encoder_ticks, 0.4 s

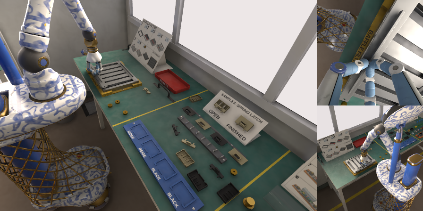R joints -34 26 1 130 -1 24 36, 345 201 61, 0 0 -100, 100 0 0, 0, tips 0 -12 144, 6 2 144, -4 2 145. Torso joints 592. Base. Camera 119 -843 677, 44 62 -66, 85 -53 6
1658,2345,2059,3522,2035,2322,2459,0,0,-12,144,6,2,144,-4,2,145,592,0,0,2048

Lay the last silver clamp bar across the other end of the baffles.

1658,2355,2060,3522,2035,2313,2459,13,0,4,136,-16,-9,127,19,-10,126,592,0,0,2048
